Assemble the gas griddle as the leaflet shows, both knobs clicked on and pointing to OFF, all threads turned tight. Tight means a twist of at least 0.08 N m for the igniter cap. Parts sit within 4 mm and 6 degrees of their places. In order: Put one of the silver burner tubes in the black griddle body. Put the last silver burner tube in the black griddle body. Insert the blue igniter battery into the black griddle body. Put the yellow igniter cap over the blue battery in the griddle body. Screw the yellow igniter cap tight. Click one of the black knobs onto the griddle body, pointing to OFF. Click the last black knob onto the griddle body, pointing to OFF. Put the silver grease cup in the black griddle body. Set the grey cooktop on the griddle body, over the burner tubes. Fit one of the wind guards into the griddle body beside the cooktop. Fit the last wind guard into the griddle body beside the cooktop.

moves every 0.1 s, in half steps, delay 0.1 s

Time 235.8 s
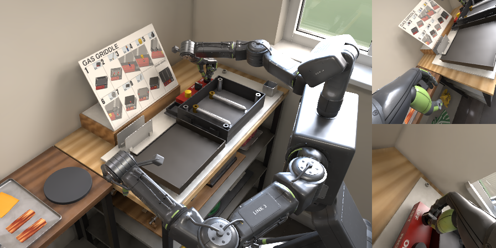C539 R528737626522598498565488575006t514535624i524556626m507557625r490543556l478542551e574682585 L454716440497600502534502406036t515478624i524428625m506427625r490460566l478461559e519682369

R504532499
R504540499t504522492m499490496
R504542502
Re493510497
hold
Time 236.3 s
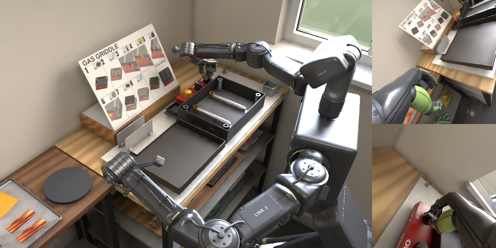C539 R528737626520598499565487575006t513536624i523557626m507558625r490543556l478542551e573683585 L455716439497600502534503406036t515478624i524428625m506427625r490460566l478461559e519682369

hold
hold
hold
R506530501
R506518501
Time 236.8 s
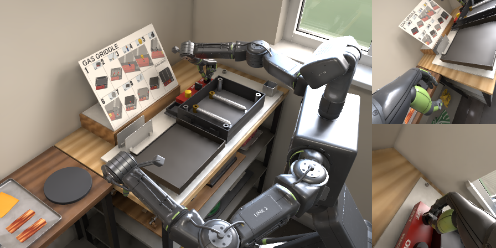C539 R528737626520598499565487575006t513536624i523557626m507558625r490543556l478542551e573682584 L455715439497600502534503406036t515478624i524428625m506427625r490460566l478461559e519682369

R506506501
R506496501499500498500
R504490499
R504486499
R504486499
